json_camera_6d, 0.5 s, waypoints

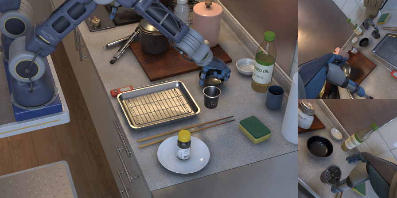R 225 -68 1731, 0 76 65, 95 -22 25, 76, tips 12 -5 104, 20 84 105, 5 83 106, -8 34 55. L -83 -299 1747, 1 76 65, -95 22 -24, 81, tips 13 10 103, 18 -89 104, 3 -89 105, -11 -90 102. Camera 1192, -1 -76 -65
{"right": {"position": [0.225, -0.068, 1.731], "rotation": [-0.327, -0.612, 0.720, 0.945, -0.215, 0.246], "gripper": 0.076, "thumb": [0.012, -0.005, 0.104], "index": [0.020, 0.084, 0.105], "middle": [0.005, 0.083, 0.106], "ring": [-0.008, 0.034, 0.055]}, "left": {"position": [-0.083, -0.299, 1.747], "rotation": [0.326, 0.612, -0.720, -0.945, 0.217, -0.243], "gripper": 0.081, "thumb": [0.013, 0.010, 0.103], "index": [0.018, -0.089, 0.104], "middle": [0.003, -0.089, 0.105], "ring": [-0.011, -0.090, 0.102]}}

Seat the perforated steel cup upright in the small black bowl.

{"right": {"position": [0.226, -0.065, 1.735], "rotation": [-0.326, -0.612, 0.721, 0.945, -0.218, 0.242], "gripper": 0.076, "thumb": [0.013, -0.005, 0.104], "index": [0.020, 0.084, 0.105], "middle": [0.005, 0.084, 0.106], "ring": [-0.008, 0.034, 0.055]}, "left": {"position": [-0.083, -0.299, 1.747], "rotation": [0.326, 0.612, -0.721, -0.945, 0.218, -0.243], "gripper": 0.081, "thumb": [0.013, 0.010, 0.103], "index": [0.018, -0.089, 0.104], "middle": [0.003, -0.089, 0.105], "ring": [-0.011, -0.090, 0.102]}}
